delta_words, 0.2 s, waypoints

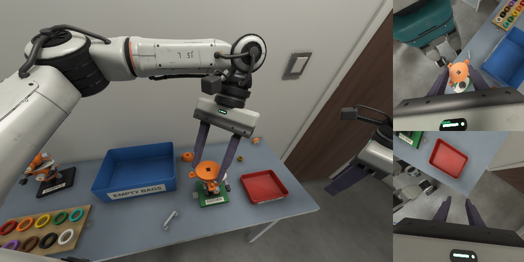R 391 351 184, 0 100 0, 84 0 54, 45. L 29 287 192, -23 91 -35, -83 0 56, 60. Base. Head 13 40. Camera 529, 0 64 77, 100 0 0

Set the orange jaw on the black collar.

R right 0 tipaway 0 L right 31 up 2 away 8 tipaway 0 close 12 B500500500
